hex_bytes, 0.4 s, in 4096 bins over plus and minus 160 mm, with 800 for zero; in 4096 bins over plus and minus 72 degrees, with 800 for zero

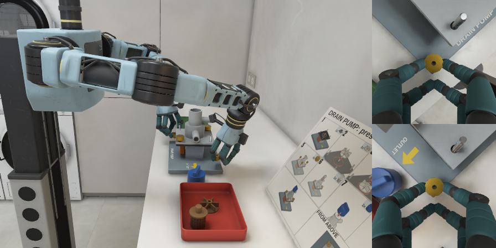R 131 407 815, -19 97 18, 66 -1 75, 19, tips 19 -17 129, 19 18 131, -19 6 126, -19 -4 126. L -45 409 1029, 19 97 -18, -67 -1 -74, 19, tips 19 17 129, 19 -18 130, -19 -4 125, -19 5 125. Base. Camera 463, 1 34 94, 100 -4 0

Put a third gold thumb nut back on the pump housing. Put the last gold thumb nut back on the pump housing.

9AD9995818AC8045A9F7B8008008008008008008008008008008008009B196256988680462AF7A800800800800800800800800800800800800800800800
